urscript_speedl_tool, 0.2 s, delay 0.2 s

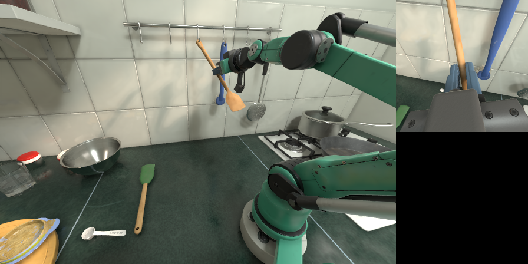R 67 41 500, -38 27 88, 88 -20 44, 10. Camera 414, 0 48 88, 100 0 0

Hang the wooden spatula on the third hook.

speedl(in_tool([-0.053, -0.024, 0.089, -0.17, 0.69, 0.07]), a=5)
rq_move(255)
